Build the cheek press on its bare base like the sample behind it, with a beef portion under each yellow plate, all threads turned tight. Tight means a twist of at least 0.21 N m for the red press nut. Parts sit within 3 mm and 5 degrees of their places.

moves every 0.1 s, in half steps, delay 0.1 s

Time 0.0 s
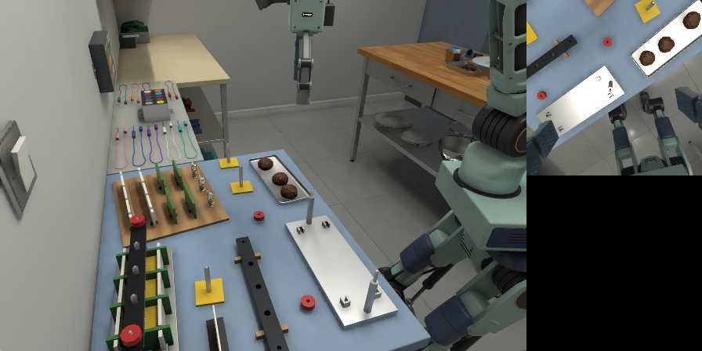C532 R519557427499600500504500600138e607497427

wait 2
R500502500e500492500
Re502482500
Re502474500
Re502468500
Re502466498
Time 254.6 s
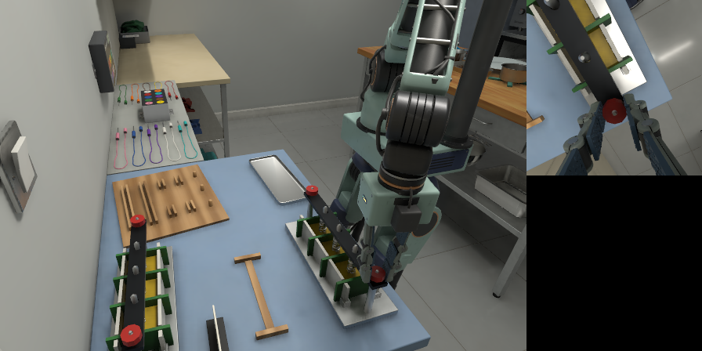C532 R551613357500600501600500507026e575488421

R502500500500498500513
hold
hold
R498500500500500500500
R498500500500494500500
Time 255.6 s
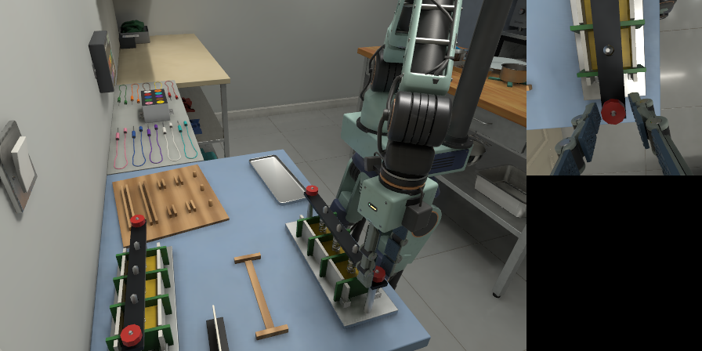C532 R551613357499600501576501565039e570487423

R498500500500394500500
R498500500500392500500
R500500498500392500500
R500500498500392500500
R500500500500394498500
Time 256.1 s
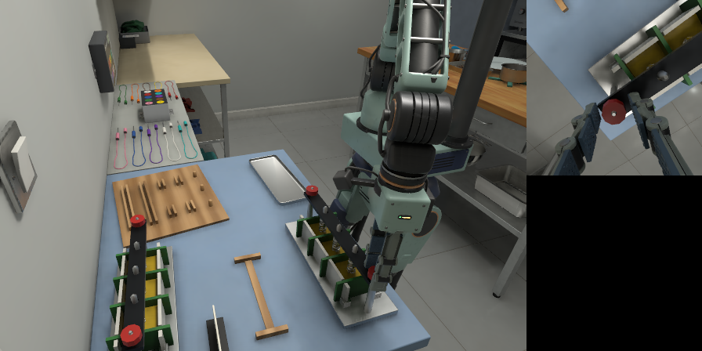C532 R550613357498600499495501600039e564487425

R500500500502392498500
R500500498500392500500
R501502496500392500500
R500502500500396500500
R500500498500394500500
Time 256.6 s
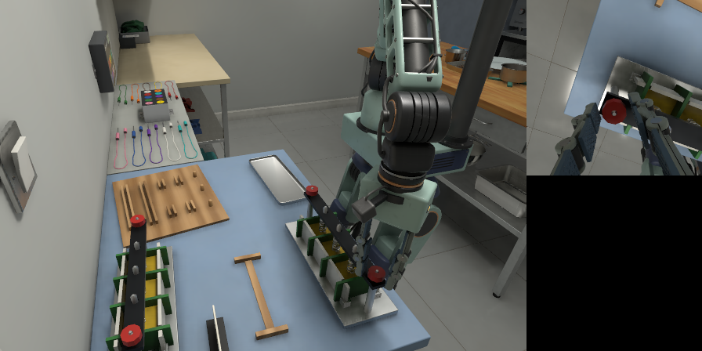C532 R550613357499600498413500550039e556488427

R502500498500392500500
R502500498500392500500
R502500500500392500500e458516509
R502500500500392500500
R500500502500394500500
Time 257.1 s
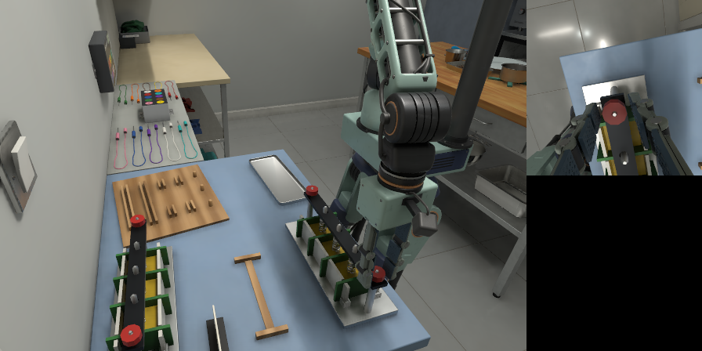C532 R551613356500600498417499444039e544492430

R502500500500394500500
R502500500502394500500
R502502500502392500500
R500502502500394500500
R500500502500392498500
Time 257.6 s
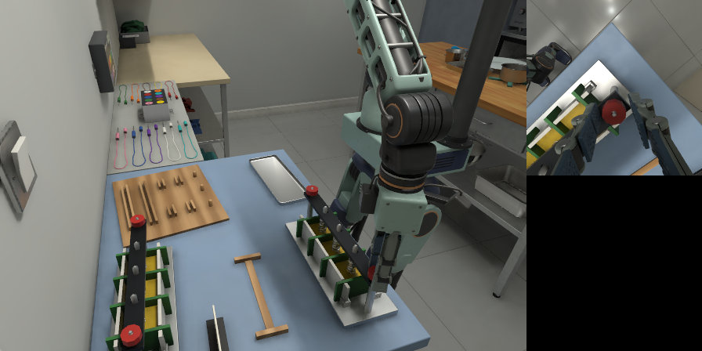C532 R551613357501600500503500400039e535498431

R500500502500394498500
R500500500500392500500
R500500502500400500500
R500500500500440500500
R500500500500478500500
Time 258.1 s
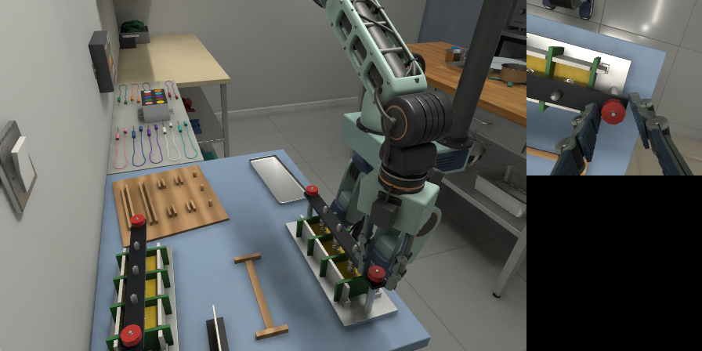C532 R551613357501600501583500444039e527504432

hold
hold
R500500500500502500460
hold
hold
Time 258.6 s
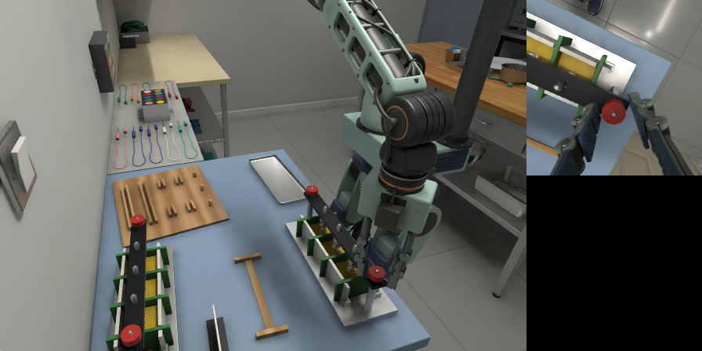C532 R551613357500600501585500447039e527504432

hold
hold
hold
hold
hold
hold
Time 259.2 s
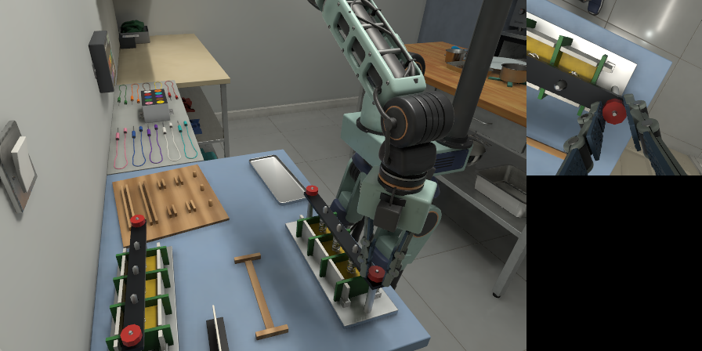C532 R551613357500600501585500447025e527504432

hold
R502500498500506500500
R502500498500544500500e506492499
R502498498498582500500
R501498496498602500500
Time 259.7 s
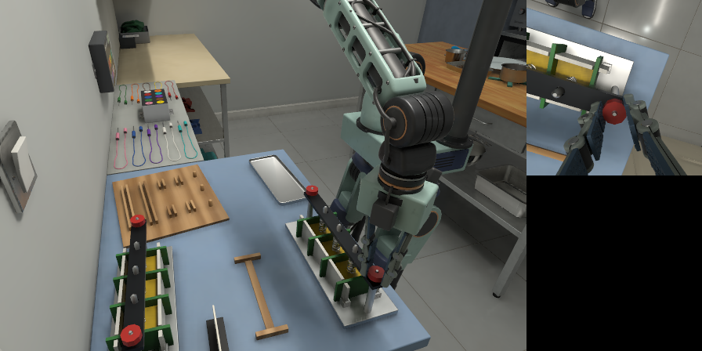C532 R551613357501600501571500430025e527503432

R501498496500604500500
R501500496500604500500
R501500496500602500500
R498500498500604502500
R498500498500604502500
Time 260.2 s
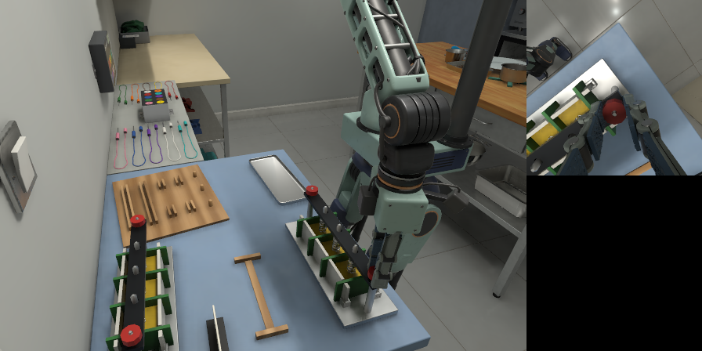C532 R551613357502600500482500402025e536496431

R498500498500604502500
R498500498500604502500
R498500498500602500500
R498500500500604500500
R498500500500604502500
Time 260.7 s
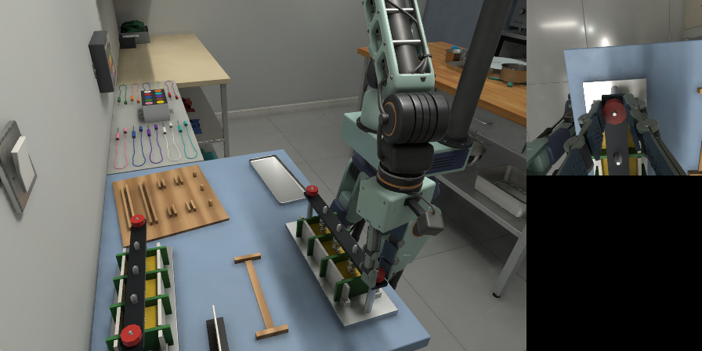C532 R551613357501600498408500460025e546491429

R498500500500604502500
R498500502500602500500
R498500502500598502500
R498500502500582502500e521496496
R498500502500562500500
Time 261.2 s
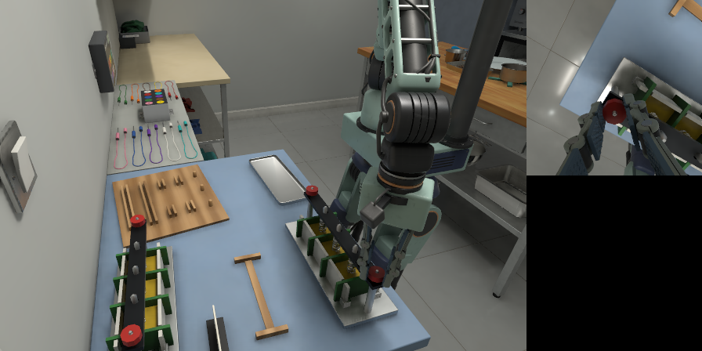C532 R550613357499600498417501555025e556488427

R498500502500550500500
R498500502500548500500
R500500502500548500500
R500500502500548500500
R500500502500548500500
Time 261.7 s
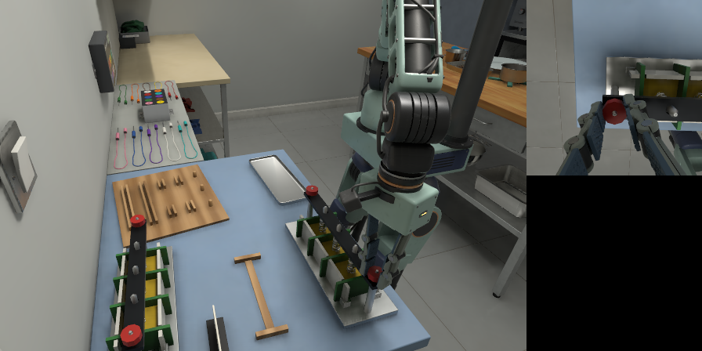C532 R550613357499600498446501584025e559488426

R500500502500548500500
R500500500500500500500
hold
hold
hold
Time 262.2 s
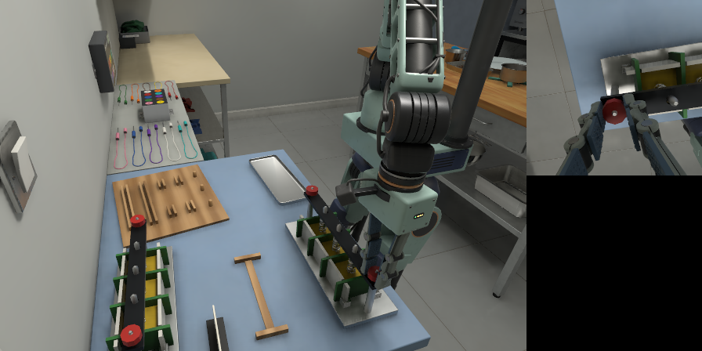C532 R550613357499600498459501591025e561488426

hold
R500500500500500500500
R500500500500510500500
R500500500500518500500
R500500500500516500500
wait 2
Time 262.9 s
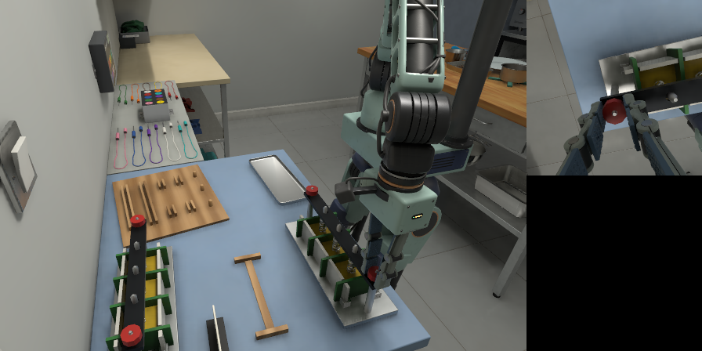C532 R550613357499600499466501594025e561487425

R500500500500504500514
hold
hold
hold
R500498500
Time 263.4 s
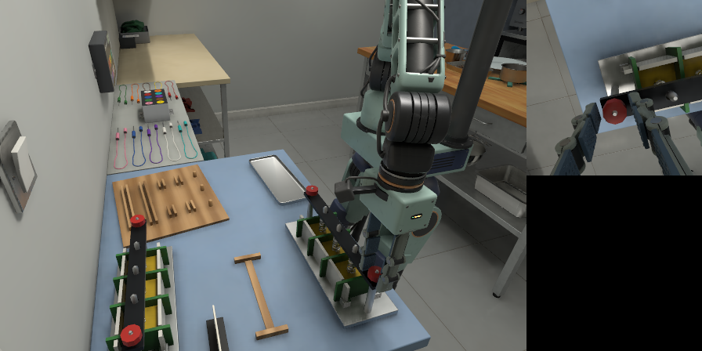C532 R550613357499600499467501595039e561487425

R500484500
R500466500500500500540
R500444500
R500428500
R500426500
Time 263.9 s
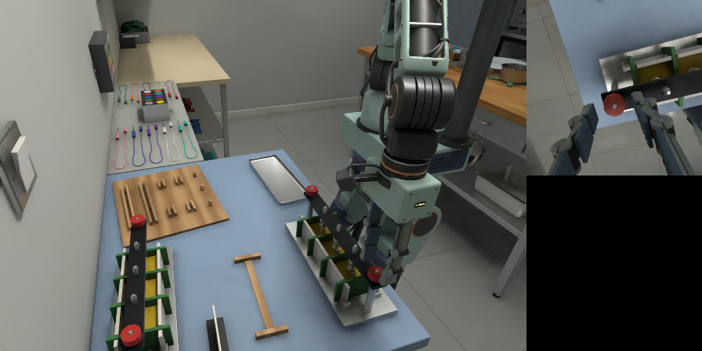C532 R550606357499600499468501595052e563485429

R500432500
R498446500
R500460500
R500478500
R500490498
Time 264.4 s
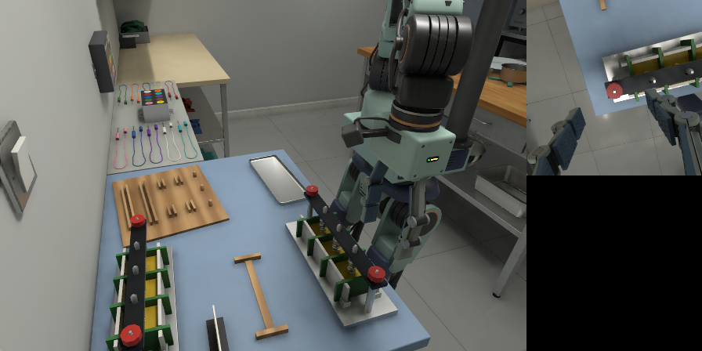C532 R550588357499600498468501595079e566480436

hold
hold
hold
hold
hold
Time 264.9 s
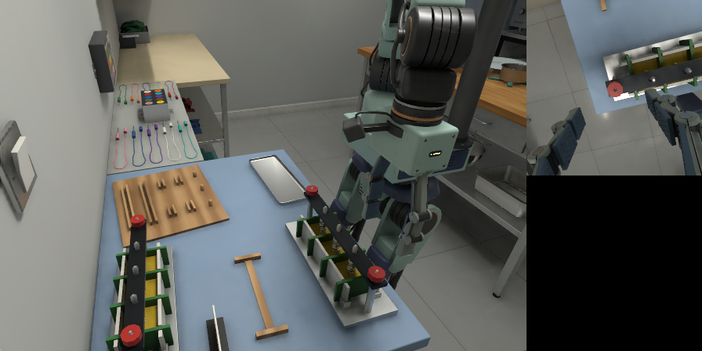C532 R550588357499600499468501595079e566480436

hold
hold
hold
hold
hold
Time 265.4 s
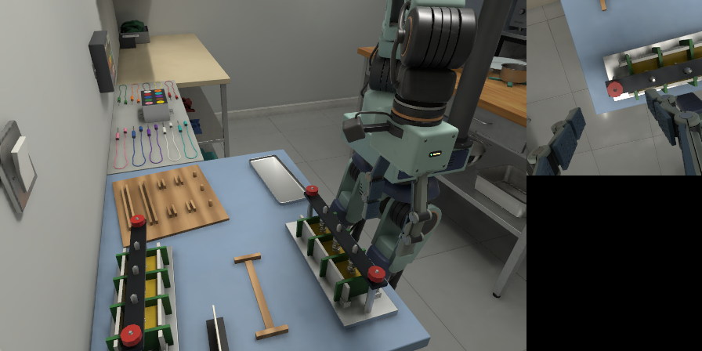C532 R550588357499600499468501595079e566480436

done
